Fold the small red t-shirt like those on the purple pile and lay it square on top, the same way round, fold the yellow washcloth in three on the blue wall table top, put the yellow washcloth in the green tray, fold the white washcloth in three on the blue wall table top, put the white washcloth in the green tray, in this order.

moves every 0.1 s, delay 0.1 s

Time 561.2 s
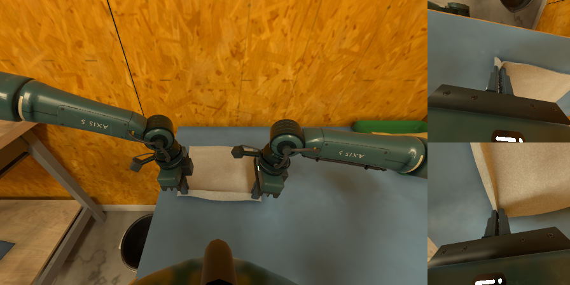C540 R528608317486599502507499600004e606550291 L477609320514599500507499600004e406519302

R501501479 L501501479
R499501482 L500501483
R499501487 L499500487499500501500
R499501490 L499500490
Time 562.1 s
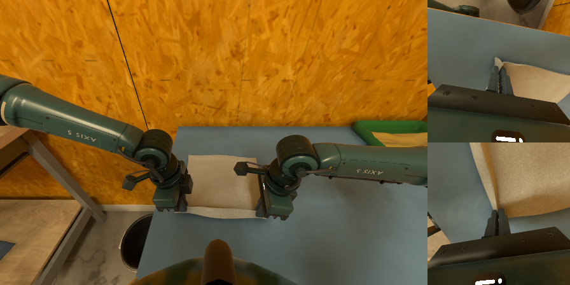C540 R528608305487599501507500600004e609551289 L478609309514599499507500600004e405517301

R500496502498500500500e499494502 L500495502498500500500
R500493503496500501500 L500493503497500500500
R500491504495500501500 L500491504495500500500
R501490506492500501500 L500490507492500501500
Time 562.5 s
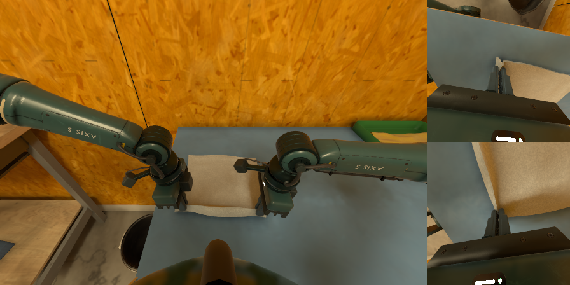C540 R528607306486599499507502600004e609549289 L478608309514599497507502600004e405517301

R501489508489500500500 L501489509489500501500
R501490511487500501500 L501490510487500501500
R500491511487499501500 L501491511487500500500
R500492512487500501500 L501493512487500501500e509506507
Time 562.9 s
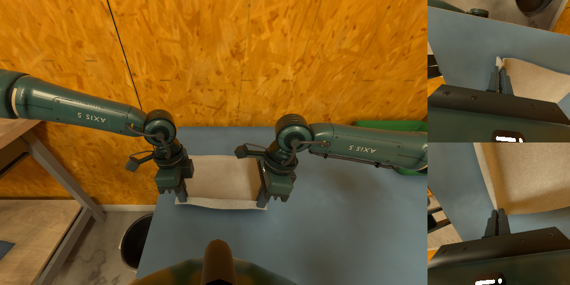C540 R528603309485598485507517598004e607548291 L478603313512598483507516598004e405519302

R500493512487500501500 L501494512487500501500e512507508
R501497512487500501500 L501496512487500501500e511510508
R501499511487500501500 L501499511487500500500e513513509
R501500511487500501500 L501500511487500500500
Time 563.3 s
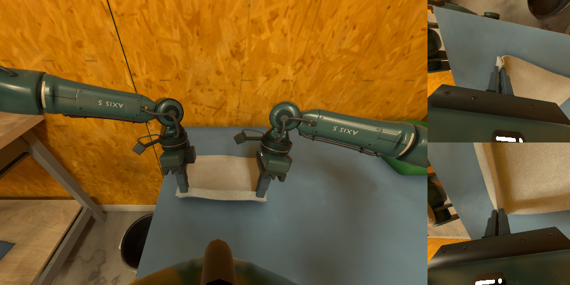C540 R528600314484593467506535594004e603549295 L478601318511593465506534594004e409522305

R501501511487500501500 L501501510487500501500
R501503511487500500500 L501503511487500501500
R501504510488500500500 L501504511488500501500
R501507510488500501500 L500507511488500501500
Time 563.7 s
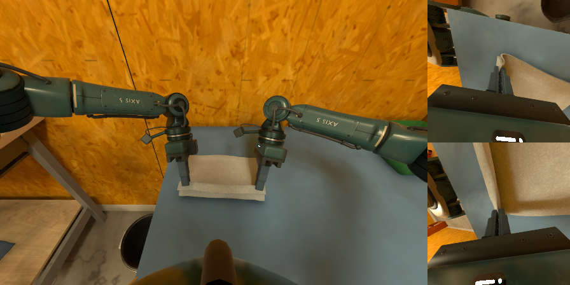C540 R529600319483585450506551586004e597551299 L479601322511585448506551586004e416528309

R501509510488500501500 L500509510488500501500
R501510508490500500500 L501510508490500501500
R500509505493500500500 L501508505494500501500
R500507503496500500500 L500507503496500500500
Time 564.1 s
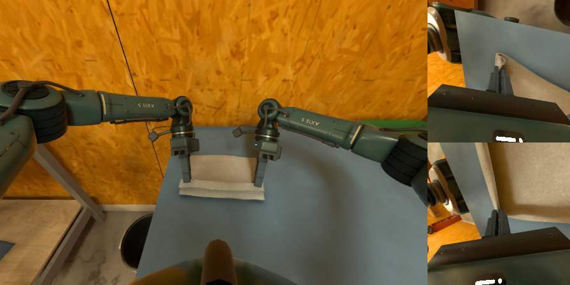C540 R529604323482576437505565576004e590554302 L479604326510575435505565576004e424536312

R500505502497500500500 L500506502497500500500
R500503501
hold
hold
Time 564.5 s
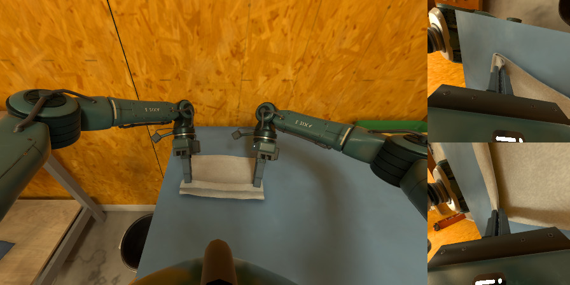C540 R529606324482572433505568573004e587556303 L479607327510573432505568573004e427539312

hold
R500501502505500500510 L500501502504500500510
R500501502510500499520 L500501502510500500520
R500499502515500499500 L499499502515500499500
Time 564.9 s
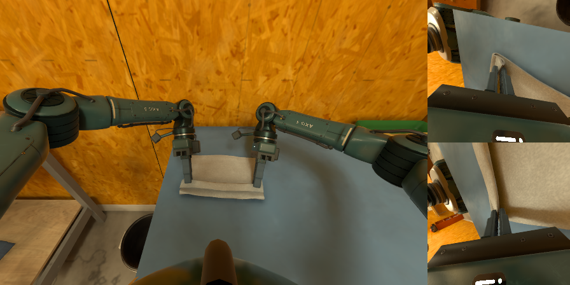C540 R529606324482576437505565576010e588556302 L479607327509575435505565576011e426539312

R500498501517500499521 L500498501518500499520
R500497501519500499500 L500497501519500499500
R500497501519500499514 L500497501519500499513e482476491
R500498502519500499500 L500498502519500498500
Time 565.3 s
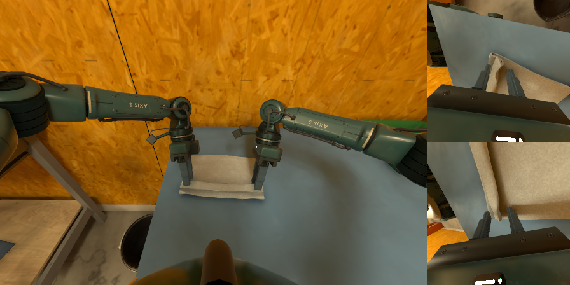C540 R529605325483589458506544590040e595552300 L479606328511589456506543590040e418531310

R500499502519500499508 L500499501519500498508
R501500501519500498500 L500499501519500499500
R501500501519500498500 L500499501519500499500
R500500501519500499500e513492491 L500500502519500499500
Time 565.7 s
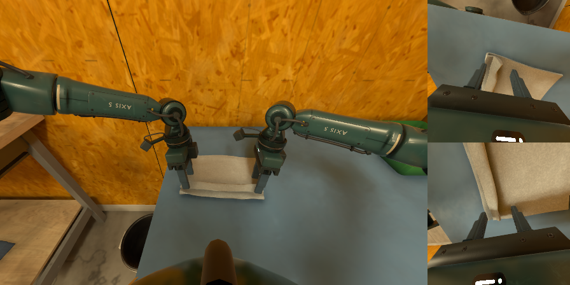C540 R529605325486598484507517598052e601549296 L479606329512598482507517598053e412523306

R500500502519500499500 L499500501518500499500
R500500502516500499500 L500500502516500499500
R500500502513500500500 L501500502513500499500
R500500502507500500500 L501500502507500499500
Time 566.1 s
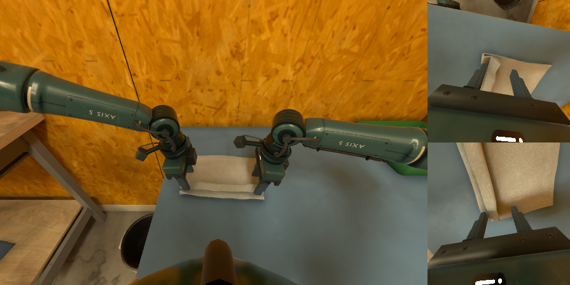C540 R529605326487599509507492599052e606547293 L479606329514599507507492599053e409517303

hold
hold
R500500500500500500500
R500499499501500500490 L499500499500500500490
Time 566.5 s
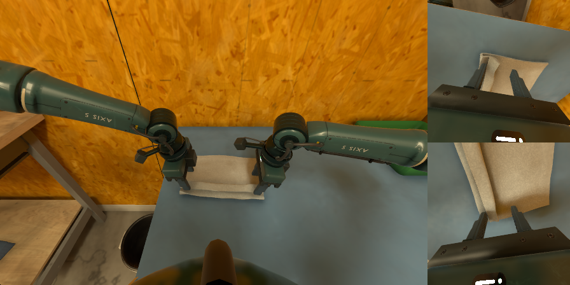C540 R529605326487598513507488599052e607547292 L479606330515598511507488599053e409516302

R500498496502500500500 L499498497502500500500
R499496493503500500482 L499497494504500500482
R499496492504500500500 L500496492505500500500
R500497492505500499482 L499497492505500500482
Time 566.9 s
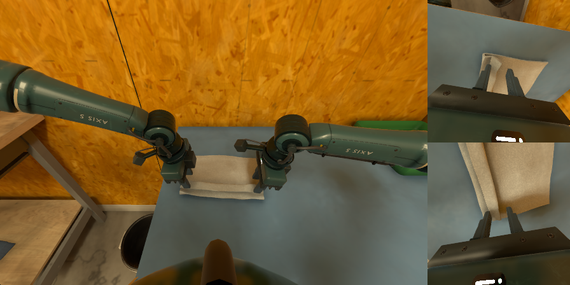C540 R529604324487598516507485599030e607547291 L479605328515598514507484599030e408514301

R500499492505500499500 L499498493505500500500
R499500493505500500488 L499501493504500500488
R499502493504500500500 L500502493504500500500
R500503494503500500500 L500503494
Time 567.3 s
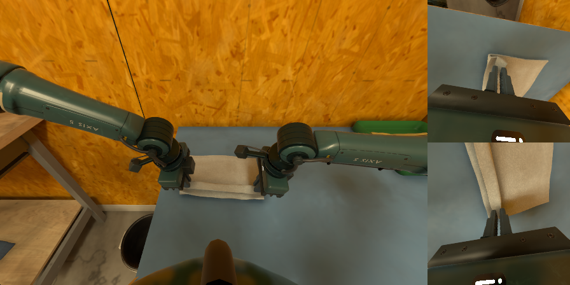C540 R529604321487596523507478597007e609547290 L479605325515597521507478597007e407512300

R500506496 L500506496e497508502
R500509499 L500509499e495514503
R500510500 L500510500e497515504
R500510500 L500509500501500500500e497512503
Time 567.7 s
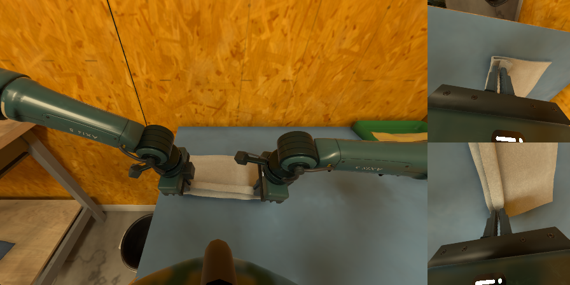C540 R529606320488596525507476597007e609548289 L479607324515596522507476597007e406515301

R500508500500500500497 L500508500501500500497
R500507500 L499508500
hold
R501504500499500499508 L500502500500500500508
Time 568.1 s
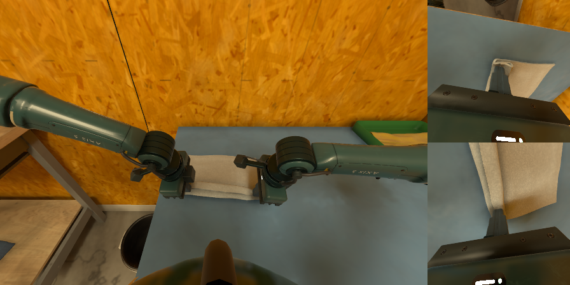C540 R529608320487596525507475597000e609549289 L479610324515596523507475597000e406519302

hold
hold
R501502501500500500500
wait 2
R501500501
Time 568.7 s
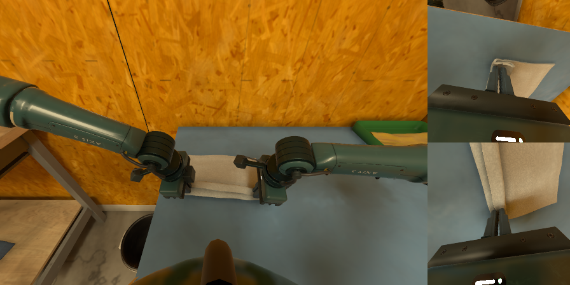C540 R529609320488596525506476597005e609549290 L479610324516596524507475597006e406519302

R501497500
R500496499
R500497497
R500500497
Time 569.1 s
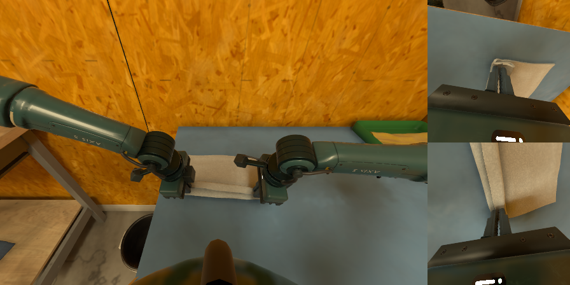C540 R529607320488596525506476597006e609549289 L479610324515596524507475597006e406519302

R500504498
R500506499
R500506499
hold
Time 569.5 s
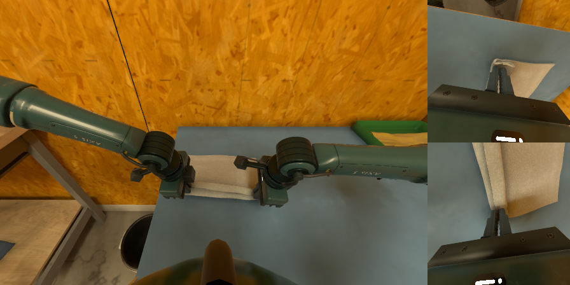C540 R529608319488596525506476597006e609549289 L479610324515596524507475597006e406519302

R500503500
hold
hold
R500502501497500500506 L499502501497500500506
R500502502495500500512 L500502503494500500512
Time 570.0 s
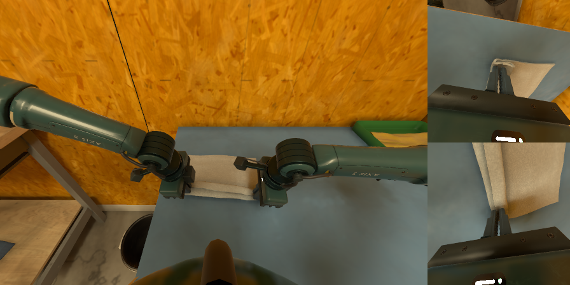C540 R529609319488596525506476597006e609550289 L479610324515596523507475597006e406519302

R500502504494500501500 L500501504494499500500
R500501505495500501507 L500501503495500500507
R501501505495500500500 L500501504496500500500
R501501504496500500506 L500502504496500500506
